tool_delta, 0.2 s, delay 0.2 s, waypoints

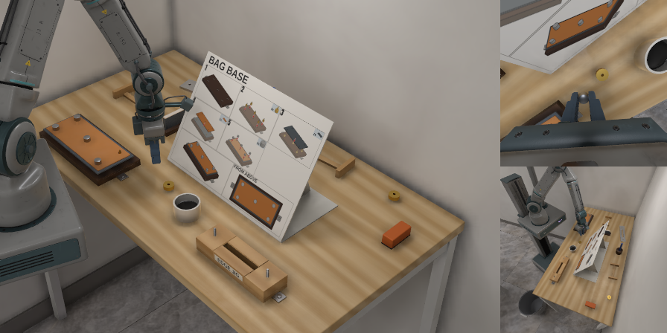R -231 1127 1486, 1 100 0, 20 -1 -98, 17. Base. Camera 1202, 0 62 79, 100 0 0

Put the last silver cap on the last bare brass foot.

R441430503499500503483 B500500500
